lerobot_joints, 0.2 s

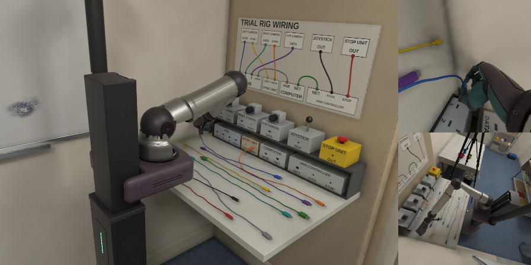R joints 0 74 49 79 8 2 -128, 617 405 72, 65 21 -73, -31 95 0, 5, tips 18 33 106, 18 60 109, 6 46 62, -10 43 55, -22 42 50. Torso joints 723. Base. Camera -447 -806 683, 60 71 -36, 77 -64 4
{"j1.pos": 0.5, "j2.pos": 74.2, "j3.pos": 48.9, "j4.pos": 79.0, "j5.pos": 7.7, "j6.pos": 1.6, "j7.pos": -128.2, "grip.pos": 5, "thumb_x.pos": 17.6, "thumb_y.pos": 32.8, "thumb_z.pos": 106.4, "index_x.pos": 17.9, "index_y.pos": 60.3, "index_z.pos": 108.6, "middle_x.pos": 6.4, "middle_y.pos": 45.7, "middle_z.pos": 62.4, "ring_x.pos": -10.5, "ring_y.pos": 43.4, "ring_z.pos": 55.2, "little_x.pos": -21.9, "little_y.pos": 41.7, "little_z.pos": 50.2, "t1.pos": 723.0, "forward.pos": 0.0, "left.pos": 0.0, "turn_left.pos": 0.0}

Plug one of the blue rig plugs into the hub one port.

{"j1.pos": -4.5, "j2.pos": 70.0, "j3.pos": 42.9, "j4.pos": 82.8, "j5.pos": 15.1, "j6.pos": -11.6, "j7.pos": -121.4, "grip.pos": 0, "thumb_x.pos": 19.6, "thumb_y.pos": 44.8, "thumb_z.pos": 100.4, "index_x.pos": 20.9, "index_y.pos": 47.3, "index_z.pos": 100.6, "middle_x.pos": 6.4, "middle_y.pos": 45.6, "middle_z.pos": 62.5, "ring_x.pos": -10.7, "ring_y.pos": 43.6, "ring_z.pos": 55.0, "little_x.pos": -21.9, "little_y.pos": 41.7, "little_z.pos": 51.2, "t1.pos": 723.0, "forward.pos": 0.0, "left.pos": 0.0, "turn_left.pos": 0.0}
